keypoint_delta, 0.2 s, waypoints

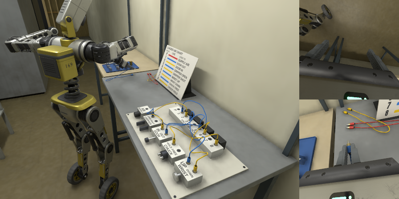R -153 527 1512, 72 59 37, 45 0 -89, 11. L -749 424 1479, 0 100 0, -38 0 93, 110. Base. Camera 1491, 0 49 87, 100 0 0

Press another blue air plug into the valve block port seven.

R500460500505501490495501509 L500500500 B500500500
